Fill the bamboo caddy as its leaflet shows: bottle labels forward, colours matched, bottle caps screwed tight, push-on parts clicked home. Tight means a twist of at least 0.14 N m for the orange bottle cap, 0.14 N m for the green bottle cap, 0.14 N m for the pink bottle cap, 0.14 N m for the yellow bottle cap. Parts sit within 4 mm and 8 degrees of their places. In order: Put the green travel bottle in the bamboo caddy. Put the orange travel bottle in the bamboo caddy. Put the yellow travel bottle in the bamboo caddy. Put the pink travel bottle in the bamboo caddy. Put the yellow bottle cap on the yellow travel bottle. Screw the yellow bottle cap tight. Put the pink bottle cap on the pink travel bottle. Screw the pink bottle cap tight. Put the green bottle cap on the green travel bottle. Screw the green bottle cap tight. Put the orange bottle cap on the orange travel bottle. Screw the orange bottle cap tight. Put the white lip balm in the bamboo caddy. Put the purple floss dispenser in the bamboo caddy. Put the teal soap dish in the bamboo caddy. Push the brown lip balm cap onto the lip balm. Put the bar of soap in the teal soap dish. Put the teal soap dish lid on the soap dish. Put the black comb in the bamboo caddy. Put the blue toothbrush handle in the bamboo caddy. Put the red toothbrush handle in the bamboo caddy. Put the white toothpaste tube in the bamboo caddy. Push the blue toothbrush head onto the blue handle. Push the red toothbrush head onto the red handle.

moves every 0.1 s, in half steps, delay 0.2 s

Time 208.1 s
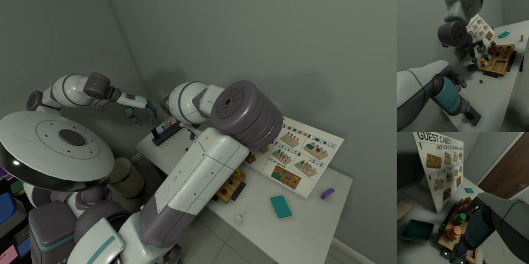C548 R482670386501600500581499442077t522491653i521623654m509554593e517567318 L414645409500600500403500475038t522471653i533413655m509413655e281621433

R533408426500426500500t500510500i500490500e558496344
R528408425500426500500t500511500i500490500e565524337
R529414428500426500500t500511500i500489500e567552333
R530422429500426500500t500511500i500489500e562572330
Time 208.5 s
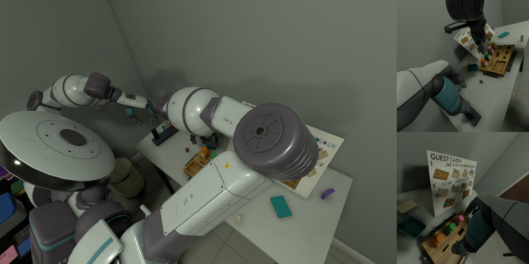C548 R487654373500600500599500483054t522506653i521607655m509554593e529568290 L414645409500600500403500475038t522471653i533413655m509413655e281621433

R530436429499426502500t500511500i500489500e551582330
R529458431499428502500t500510500i500494500e542598339
R528478432500430500500t500510500i501495500e538624352
R528490432502432501500t500498500i500498500e527644362
